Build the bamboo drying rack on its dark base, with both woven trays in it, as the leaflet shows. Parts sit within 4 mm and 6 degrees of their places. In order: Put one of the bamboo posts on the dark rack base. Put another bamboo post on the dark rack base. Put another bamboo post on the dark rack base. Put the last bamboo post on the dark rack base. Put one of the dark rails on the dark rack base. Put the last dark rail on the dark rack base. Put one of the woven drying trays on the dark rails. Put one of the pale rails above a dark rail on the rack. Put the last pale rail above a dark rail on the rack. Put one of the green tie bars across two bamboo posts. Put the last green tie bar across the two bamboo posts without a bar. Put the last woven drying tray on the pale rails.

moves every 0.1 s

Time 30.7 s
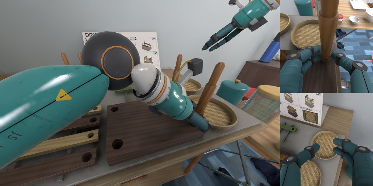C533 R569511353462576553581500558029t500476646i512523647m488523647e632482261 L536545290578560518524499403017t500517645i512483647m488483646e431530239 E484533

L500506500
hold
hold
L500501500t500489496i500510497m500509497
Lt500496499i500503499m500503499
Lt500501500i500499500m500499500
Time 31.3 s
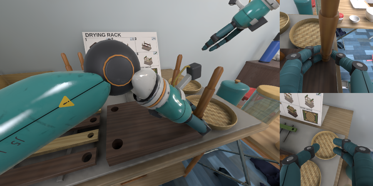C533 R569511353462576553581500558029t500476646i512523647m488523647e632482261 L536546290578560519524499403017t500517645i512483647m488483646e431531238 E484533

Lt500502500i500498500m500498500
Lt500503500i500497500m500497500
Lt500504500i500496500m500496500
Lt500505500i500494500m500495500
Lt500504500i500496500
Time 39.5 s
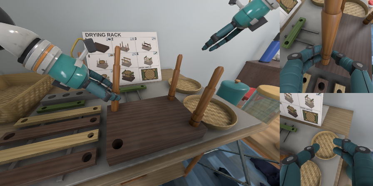C533 R569510353462576553581500558029t500476646i512523647m488523647e632482261 L479540306563570535550498413017t500517645i512484647m488483646e399517232 E484533

L493506495506500488500
L495506497505500492500
L496504498503500496500
L498501499501500498500
hold
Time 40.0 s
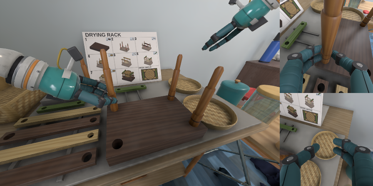C533 R569510353462576553581500558029t500476646i512523647m488523647e632482261 L477541305570560539550498413017t500517645i512484647m488483646e396522222 E484533

hold
L501507500
L501513500
L500514500
L500511500
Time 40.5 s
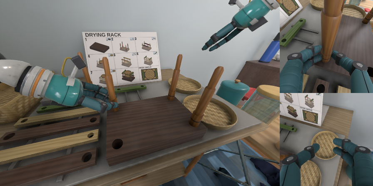C533 R569510353462576553581500558029t500476646i512523647m488523647e632482261 L477546305570560539550497413017t500517645i512484647m488483646e397524221 E484533

L500506500
hold
hold
Lt500488496i500511496m500509497
Lt500496499i500504499m500503499
Lt500501500i500499500m500499500
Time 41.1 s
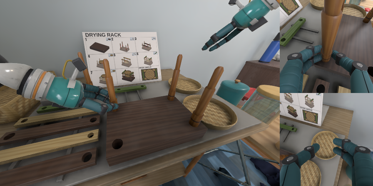C533 R569511353462576553581500558029t500476646i512523647m488523647e632482261 L477546305570560539550498413017t500518646i512484647m488483646e397524221 E484533

Lt500502500i500498500m500498500
Lt500503500i500497500m500497500
Lt500504500i500496500m500496500
L500500500t500506499i500492499m500494500
Lt500504499i500494499m500496500
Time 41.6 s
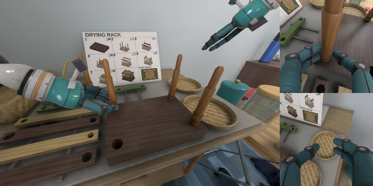C533 R569510353462576553581500558029t500476646i512523647m488523647e632482261 L477547305570560539550498413028t500523646i512479647m488478646e397524220 E484533

Lt500502500
Li500499500
L498499499
L490496495
L479492492500499500500
